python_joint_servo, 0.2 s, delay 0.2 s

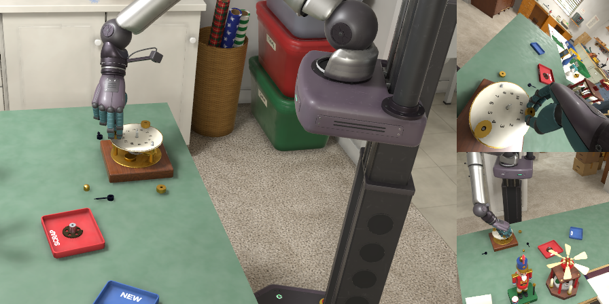R joints 27 72 28 72 10 54 -118, 575 11 99, 0 0 -100, -12 99 0, 13, tips 15 34 124, 24 61 125, 6 62 126, -10 40 59, -21 40 53. Torso joints 847. Base. Camera 260 1416 977, 2 -84 -54, -99 -9 11
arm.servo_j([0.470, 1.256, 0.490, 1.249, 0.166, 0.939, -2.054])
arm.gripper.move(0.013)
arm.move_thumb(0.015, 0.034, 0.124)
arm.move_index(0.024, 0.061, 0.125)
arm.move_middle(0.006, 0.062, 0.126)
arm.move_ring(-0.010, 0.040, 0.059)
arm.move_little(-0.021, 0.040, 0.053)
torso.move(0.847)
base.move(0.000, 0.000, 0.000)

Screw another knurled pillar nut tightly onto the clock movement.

arm.servo_j([0.566, 1.163, 0.521, 1.543, 0.419, 0.430, -1.822])
arm.gripper.move(0.000)
arm.move_thumb(0.017, 0.054, 0.116)
arm.move_index(0.022, 0.050, 0.121)
arm.move_middle(0.006, 0.050, 0.120)
arm.move_ring(-0.010, 0.041, 0.057)
arm.move_little(-0.021, 0.041, 0.051)
